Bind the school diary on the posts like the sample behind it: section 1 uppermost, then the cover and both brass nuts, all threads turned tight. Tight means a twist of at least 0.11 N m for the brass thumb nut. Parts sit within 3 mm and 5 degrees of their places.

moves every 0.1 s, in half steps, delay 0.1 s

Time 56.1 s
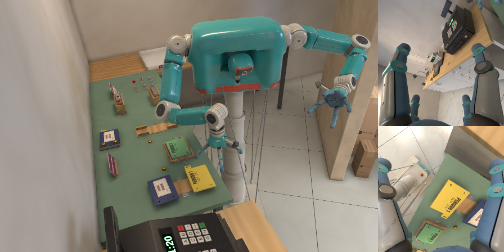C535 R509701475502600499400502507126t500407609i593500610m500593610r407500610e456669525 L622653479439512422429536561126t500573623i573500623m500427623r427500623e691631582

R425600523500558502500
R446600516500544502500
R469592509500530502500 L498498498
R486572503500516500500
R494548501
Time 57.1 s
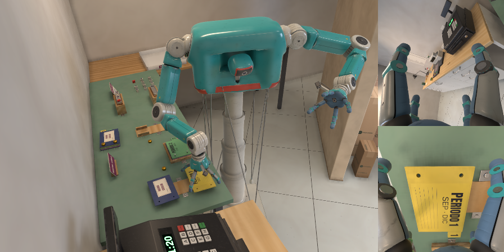C535 R494731480500600500412500548126t500407609i593500610m500593610r407500610e453678539 L622653479439512422429536561126t500573623i573500623m500427623r427500623e691632582

R499516515
R499520513
R499514506
R499508504
hold
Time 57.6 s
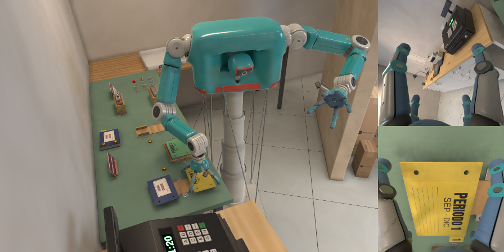C535 R494735482500600500412500548126t500407609i593500610m500593610r407500610e453679542 L622653479439512422429536561126t500573623i573500623m500427623r427500623e691632582

hold
hold
Rt500508507i491500506m500491506r508500506
R500496500t500512509i488500508m500488508r512500508
Rt500512509i488500508m500488508
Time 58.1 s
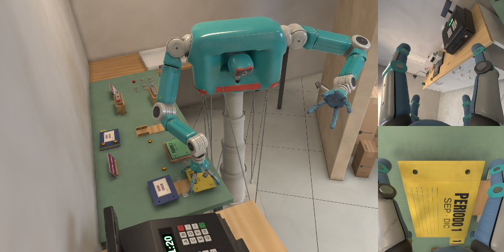C535 R494736482500600500412500548126t500410612i589500613m500590612r410500612e453679542 L622653479439512422429536561126t500573623i573500623m500427623r427500623e691632582

Rt500511507i492500505m500492505r508500505
Rt500500501i498500501m500498501r506500503
Rt500502501i495500503m500494503r506500503
Rt500508503i484500506m500484506r516500506
Rt500516506i473500509m500474509r525500508
Rt500517506i473500509m500473509r527500509
Rr526500508
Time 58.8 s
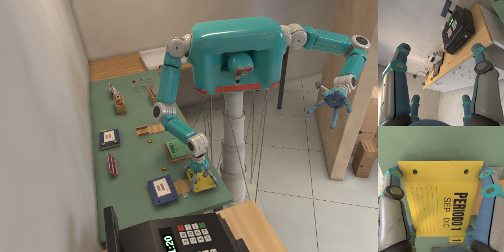C535 R494735482500600500412500548126t500420619i580500618m500580618r420500618e453679542 L622653479439512422429536561126t500573623i573500623m500427623r427500623e691632582

Rm500474508
hold
hold
R500490500e493496495
R498476502
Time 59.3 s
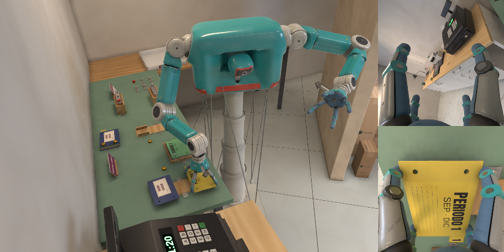C535 R494735482500600500412500548126t500421619i580500619m500580618r421500618e452679541 L622653479439512422429536561126t500573623i573500623m500427623r427500623e691632582

R496458511
R491448525
R477460552
R464478578500498500500
R457490592e446504578
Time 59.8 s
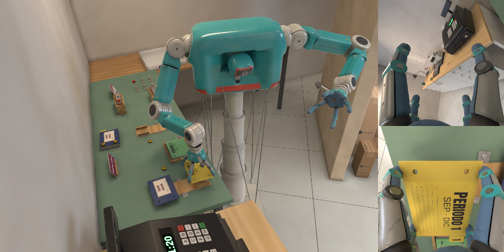C535 R489725492500600500412500548126t500421619i580500619m500580618r420500618e445679550 L622653479439512422429536561126t500573623i573500623m500427623r427500623e691632582

R458496594500496502500e447498580
R460498595e449494583
R460498593502496500500e452488587
R457498592e453480589
R458498594500498500500e453472591
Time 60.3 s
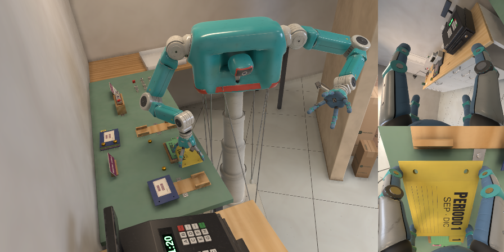C535 R478725517500600500411500545126t500421619i580500619m500580618r421500618e431677573 L622653479439512422429536561126t500573623i573500623m500427623r427500623e691632582

R458498594500498500500
R459500591
R462504585502498500500e484468598
R468510573e496472591
R477518550e497478560
